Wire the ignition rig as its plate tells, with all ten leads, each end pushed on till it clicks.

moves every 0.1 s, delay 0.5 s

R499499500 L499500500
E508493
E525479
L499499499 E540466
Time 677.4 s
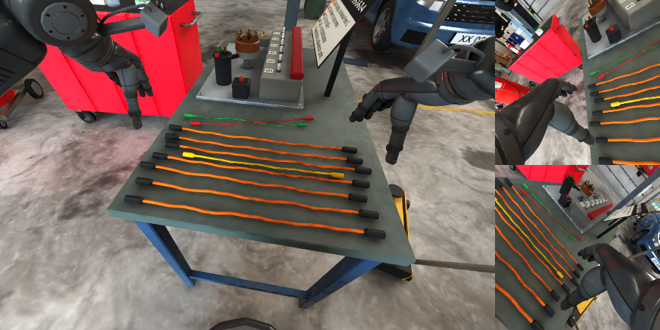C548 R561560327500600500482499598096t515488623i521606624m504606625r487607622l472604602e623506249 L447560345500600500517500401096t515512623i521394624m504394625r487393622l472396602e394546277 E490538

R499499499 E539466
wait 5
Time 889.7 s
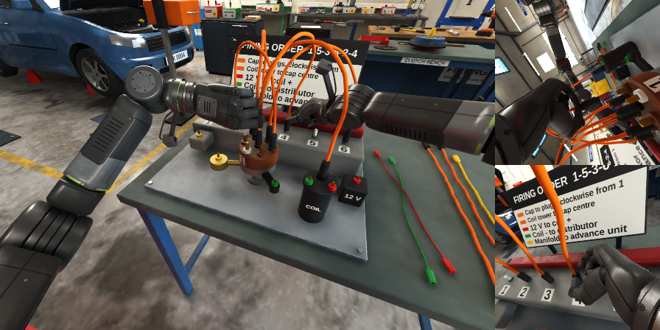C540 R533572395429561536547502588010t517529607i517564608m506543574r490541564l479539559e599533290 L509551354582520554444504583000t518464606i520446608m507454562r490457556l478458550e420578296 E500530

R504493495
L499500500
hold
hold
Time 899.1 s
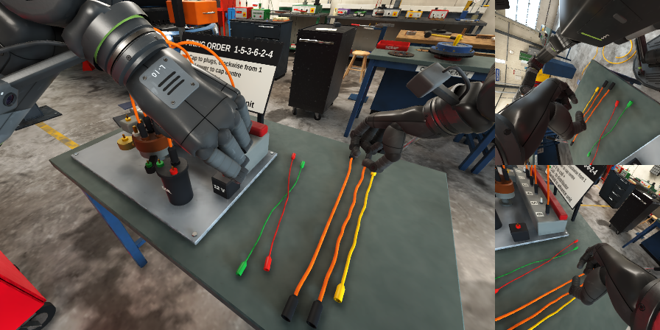C539 R556564331476597497485500599008t517531606i518563608m506544574r490540566l479539560e629528255 L494544301528591530427500569008t518470607i518436608m506457574r490460566l479461559e404543292 E500530

R525520546511478479500e487502523 L535541494481495516500
R525519547513478479500e489505520 L535542494481495515500
R526520546514479480500 L534541494481494515500
R525519546516479481500 L533540494481494514500e542517507
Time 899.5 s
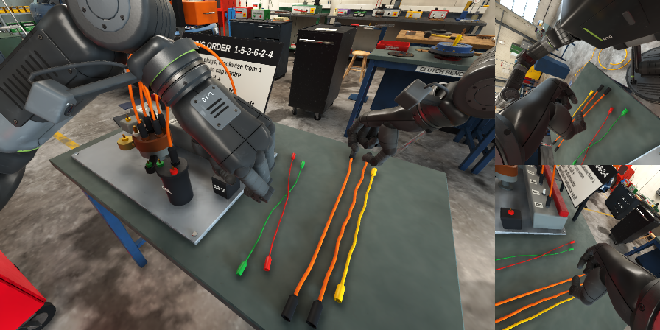C539 R563569344496600501466498594008t517531606i518563608m506544574r490540566l479539560e625528261 L502555299513598515424500565008t518470607i518436608m506457574r490460566l479461559e414544297 E500530

R525520545517479483500 L529541493482495512500e538520505
R524521542516480484500 L523539492485496509500
R521524536513484487500 L514537491488497504500
R516525529509488489500 L505532490491499500500
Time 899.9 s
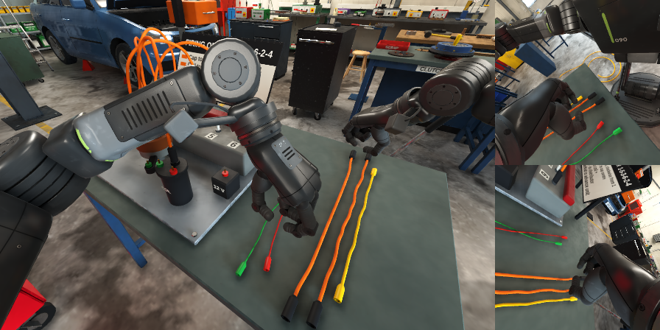C539 R574578364522596520438498579008t517531606i518563608m506544574r490540566l479539560e620530270 L516572296491599487420500559008t518470607i518436608m506457574r490460566l479461559e432549303 E500530

R513529521504493492500 L497531489494499496500
R509530516501497495500e489515515 L493528488496500494500e486525496
R506526511499499497500 L492523490497500495500
R504519507499500497500 L494516492498500496500
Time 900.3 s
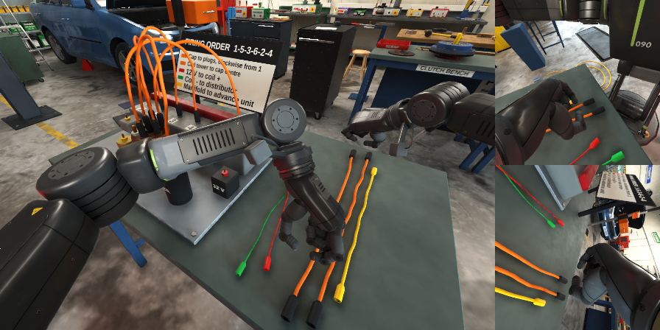C540 R584586383532583545419500559008t517531606i518563608m506544574r490540566l479539560e617538276 L525588292479591464416502554008t518470607i518436608m506457574r490460566l479461559e444558304 E500530

R503513503 L497510495
R501505501 L498504497
L499500498500500499500
R499498499 L499499499
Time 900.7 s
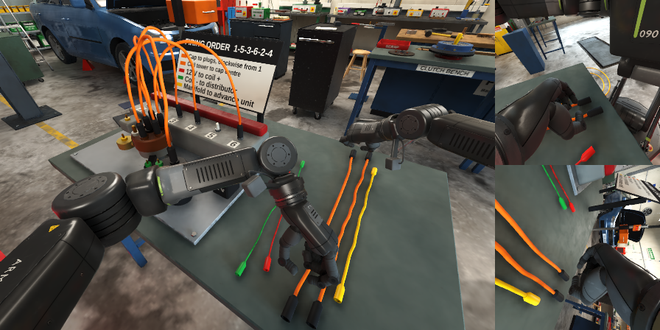C540 R589598391536579550415505553008t517531606i518563608m506544574r490540566l479539560e613544282 L524600288485589457416511554008t518470607i518436608m506457574r490460566l479461559e440569302 E500530

hold
hold
R499504499500499500500 L499504499
R498509500500497500500 L499509499
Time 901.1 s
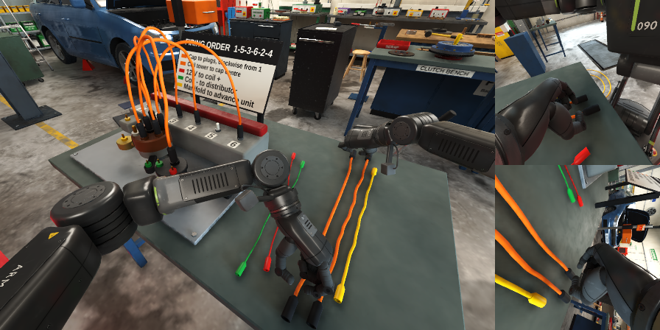C540 R590602392537579549416507553008t517531606i518563608m506544574r490540566l479539560e612547283 L524603287487589457417514553008t518470607i518436608m506457574r490460566l479461559e438571302 E500530

R498514500 L499514499499499500500
R498515500500498499500t500503500i500497500 L499515499t500497500i501503500
R499513499t500505500i500495500 L498514499t500495500i501505500
R499510499i500495500 L499511499i501505500
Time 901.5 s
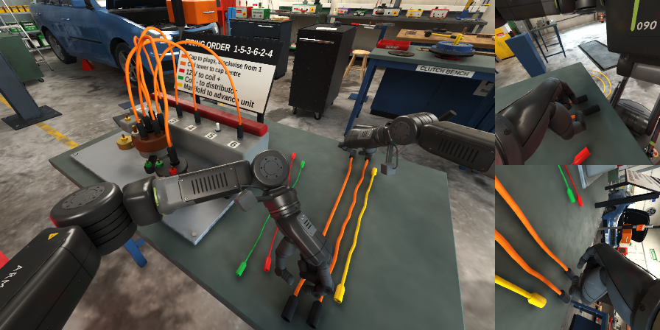C540 R590603392537579549415507553008t517531606i518563608m506544574r490540566l479539560e612547283 L524603287487589457417514553008t518470607i518436608m506457574r490460566l479461559e438572302 E500530

R500506498i501495500 L499507499t500497499i500505499
R499502498i501495500 Li500505500
Rt500501500i501495500 L499501499t500499500i500505500
R500502498t500502500i500495500 L499501499t500498500i501505500
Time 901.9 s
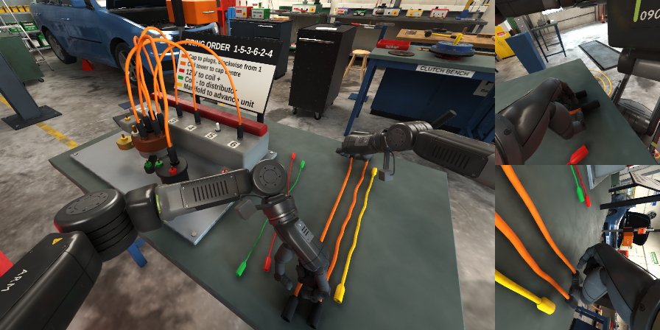C540 R589609393536578550414507550004t517533606i518561608m506544574r490540566l479539560e611551284 L524609287487589455416515553005t518467607i518439608m506457574r490460566l479461559e438576300 E500530

Rt500503500i501495500 Lt500497500i501505500
Rt500504500i501494499 Li500503500
Rt500505497i501494497m500500499l500500499 Lt500496497i501505497m500500499
Rt502516490i503484489m500500497r500500497l501500498 Lt501484490i503515489m500500497r500499498l500499498
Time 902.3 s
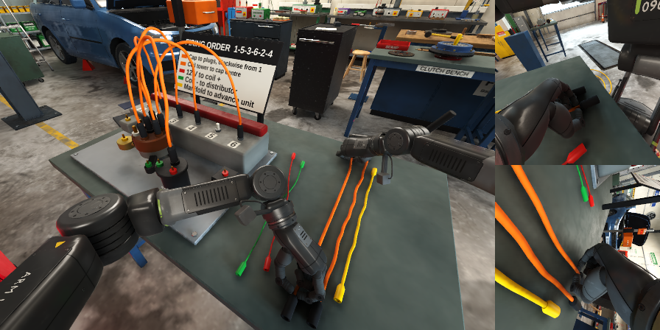C539 R589610393536578551414507550000t518536607i519556608m506544574r490540566l479539560e611552285 L524612287488589456416514552000t518464606i519444608m506457574r490460566l479461559e438577300 E500530

Rt504525481i506476480l501500497 Lt503476483i505523482r500500497l500500497
Rt504526480i506475479m500500497r500500497 Lt504474481i506524480m500500497
Rm500500497r500500497l501500497 Lm500500497r500500497l501500498
Ri506475480m500500497r500500497 Lm500500497r500500497l501499498
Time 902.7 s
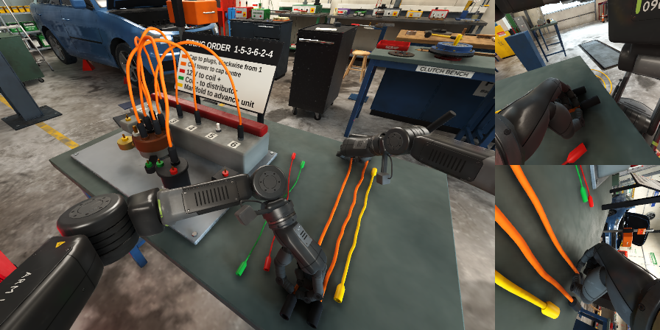C539 R589610393536578551414507550000t518536607i519555609m506544574r490540566l478539560e612552285 L524612287488589456416514552000t518464607i519446609m506457574r490460566l479461559e438577301 E500530

Rm500500497r500500497l501500498 Li506524480m500500497l501499498
R501501498499500500500m500500497r500500497l500500498 L500499499501500500500m500500497r500500497l500500498
R501499498498500501500m500500497l500500498 L500497499502500499500t503474481m500500497l500500498e499494501
R500494498495501503500m500500497r500501497l500501498 L499492499504500498500m500500497r500499497l500500498
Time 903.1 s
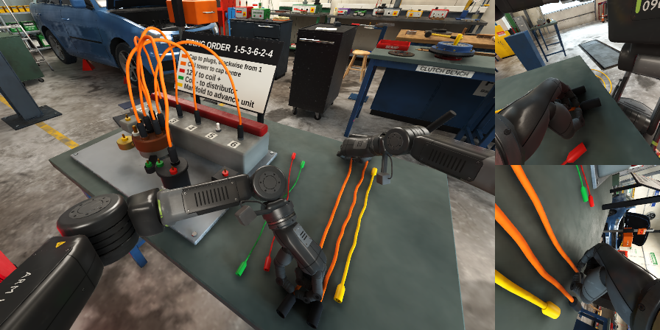C539 R589611393536578551414507550000t518538605i519554607m507544570r490540562l479539556e612552285 L524612287487589456416514552000t518463606i519447608m506456570r490460563l479461556e438577300 E500530

R498488497492501505500m500500497 L498487499507499496500t503477484i505522482m500500497r500499497l500499498
R495481494487501509500t503522485i505478484m500500497l500501498 L498483498512499494500t502481487i504519486m500500497l500499498
R493476490482500513500t502518488i504481487m500500497r500501498l500501498 L498480497517498493500t501485491i503516490m500500497r499499497l500499498
R490473485478501517500t501514492i503485491m500501498 L498477497522498492500t501487492i503514491m500499498r499499498
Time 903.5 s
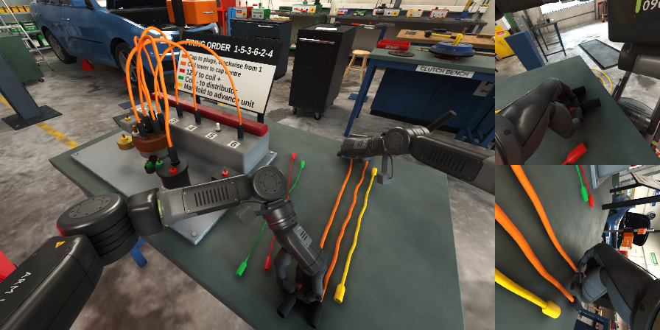C539 R590611393535579550414507550000t518538606i519554607m507544566r490540559l479539554e611552285 L524612287488589457416514553000t518463606i519447608m506456567r490460559l479460554e438576301 E500530

R486471481476502520500l500501499 L498476496526498491500l500499499
R483469476475504521500t502516490i504483489m500501500r499502499 L498474495528499490500t501486492m500499500r500498500
R481466471475506520500t502519487i504481486l500501500 L497470495528500488500e480470499
R479463467477508517500t503522485i505479484e498485500 L496464495527501486500
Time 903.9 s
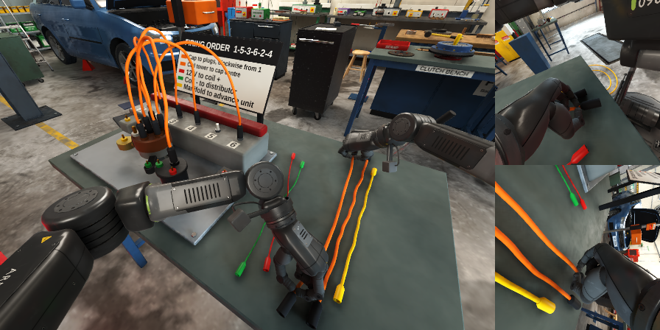C539 R588605390526590534414506550000t518538606i519554608m507544563r490541557l479540551e608551287 L524606287495596471416511553000t518463606i519447608m506456563r490459556l478459551e432571301 E500530

R478462464478510516500t503524483i506477482r500501500e510483492 L496459494525502485500
R478461463479511516500t503523483 L495456494524503484500
R478464463481513516500t503524483 L494457495523504483500
R479467466484516515500t503521485i505479484 L488459501520505484500
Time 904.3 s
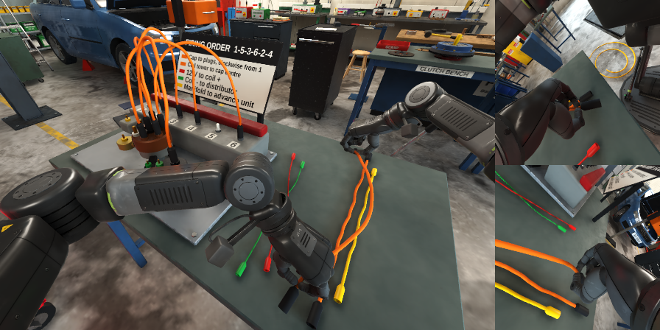C540 R582594380499600500416499554000t518538606i519554608m507545562r490543555l478542550e600548292 L524596287509599509416502555000t518463606i519447609m506455562r490457555l478458550e425560301 E500530

R480471469487521514500t503524483i506477482 L480464507517506486500
R481475473490527512500t503526481i506475480e535493461 L471469515513507488500t501485491i503515490
R482479475493532510500t503523484i505478483e535492454 L463475521509509490500
R482482476495535510500t502519488i504481487m500501499r500501499l500501499e532494454 L458477526507510492500t502482489i504517488
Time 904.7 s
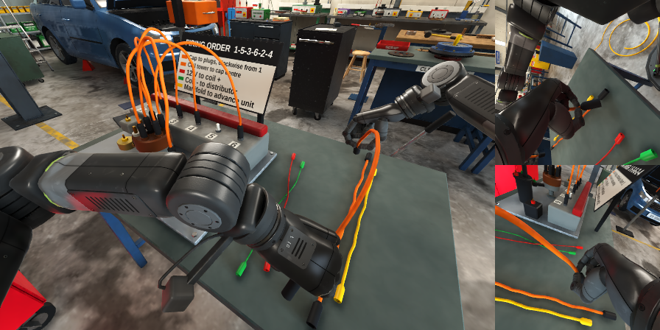C539 R572579365475593474426499567000t518538606i519554608m507545562r490543555l478542550e608542287 L523578287530586542419501558000t518463606i519447609m506455562r490457555l478458550e416551298 E500530

R482484477496535510500t501515491i503485490e525495455 L456479527507511493500t502480487i504520485
R483484478498533509500t501512493i503486492e517489462 L458481526506510493500t503477485i505522483
R484486480499530508500t501514492i503485491m500500501r499500500l500499501 L462483524505509494500t503475482i506523480
R484486482500529508500t502518489i504482488m500499501 L465483523505509494500t504473480i506525478
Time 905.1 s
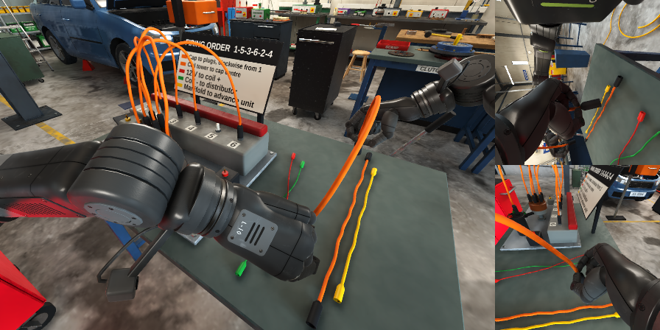C539 R564568354450583475455499589000t518538606i519554608m507545562r490543555l478542550e622539271 L513565293549569553425502566000t518463606i519447609m506455562r490457555l478458550e399553290 E500530

R485488482500528508500t501515491i503485490 L466484521505509495500
R486488483501526507500e503498490 L467485521504508495500
R487487483501526507500t501514492i503486491l501500500e501501498 L468485520504508495500
R487487484502527507500t501513492r500499500 L470486520504508495500
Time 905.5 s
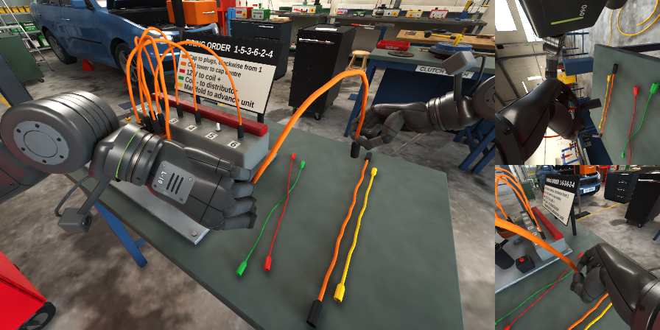C539 R557562346434575501499499600000t518538606i519554608m507546561r490544555l478543550e631536255 L497556303563558551435502576000t518463606i519447609m506455562r490457555l478458550e387561279 E500530

R488487485503525506500t501515491i503485490r500499501 L473486517504507495500
R490490489502518504500t502518489i504482488 L481491512503504497500
R494494494501511503500t502519487i504481486 L490495506501502499500
R498497497t501515491i503485490r500501499 L497497502500501500500t503476482i506523480
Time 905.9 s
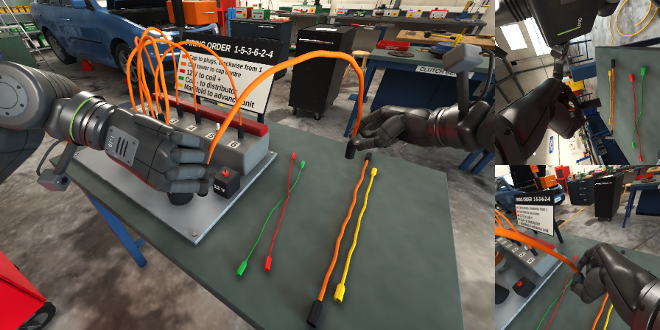C539 R551557340431568527536499593000t518538606i519554608m507545562r489544555l477542550e633535250 L484550312573550547445501583000t518462606i519447609m506455562r490457555l478458550e384565276 E500530

Rt501513493i503487492 Lt502480486i504520484
Lt502484490i504517488m500499499r500499499l500499499
Rt501513492 Lt501486492i503514491
Ll501500500
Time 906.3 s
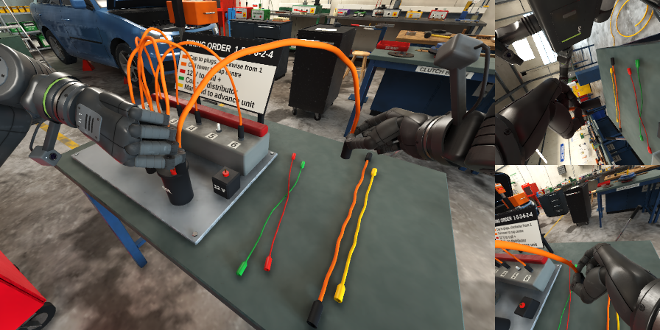C539 R548553336437562547559500580000t518538606i519554608m507545562r489543556l478542550e631531253 L476546317578544544451501587000t518462606i519447609m506455562r490457555l478458550e385567275 E500530

Lm500500501r500501500l500501501
Rr500500501
Lr500501501l500500501
R501499499
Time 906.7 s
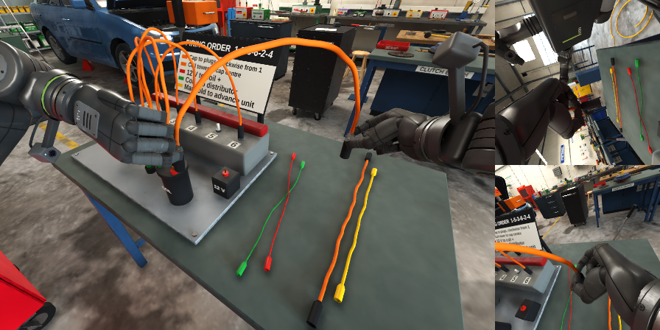C539 R548553336437562547560500580000t518537606i519554608m507545562r490544555l478542550e630531253 L476546317578544543451501587000t518463607i519447609m506454561r490456555l478457550e385566276 E500530

hold
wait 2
B500501500
B502505498
B504512494
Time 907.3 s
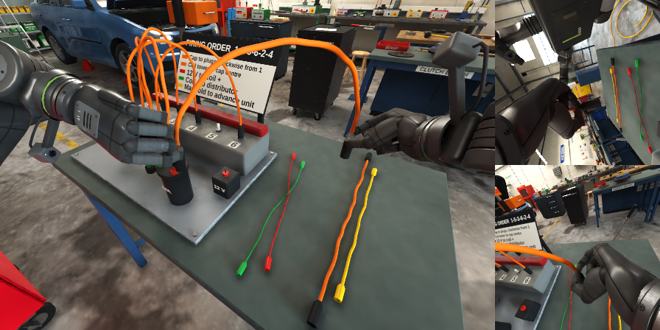C539 R548553336437562547560500580000t518537606i519554608m507545562r490544556l478542550e630531253 L476546317578544543451501587000t518463607i519447609m506454562r490457556l478458551e385566276 E500530

B506521490
L496500500 B509530486
B512538483
B514544480
B515549477
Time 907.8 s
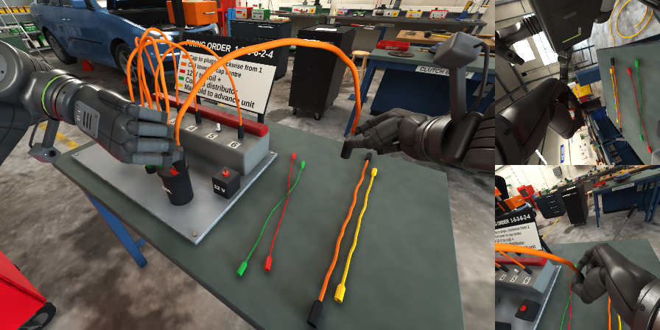C539 R548553336437562547560500580000t518537606i519554608m507545562r490544556l478542550e629531253 L475546318578545543451500587000t518463607i519447609m506454562r490457556l478458551e383566277 E500530

B518555474
B520559472
B521564471
R498499500 B522567469
